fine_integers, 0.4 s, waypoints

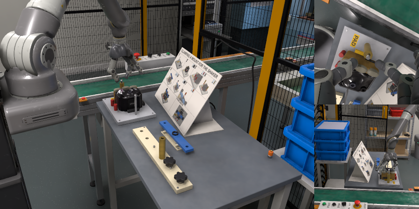R 495 408 947, 2 1 -100, 95 30 2, 37, tips 0 -32 175, 30 107 170, 0 29 177, -30 107 170. Camera -8 -848 1489, 44 77 -46, 87 -49 1
49534,40754,94680,18490,25304,248,3745,0,-3173,17538,3034,10659,17043,0,2902,17744,-3034,10691,17041

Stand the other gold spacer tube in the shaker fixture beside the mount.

48185,30831,96665,18886,25153,5,4358,0,-3498,17530,3034,12369,15782,0,3260,17847,-3034,12331,15793
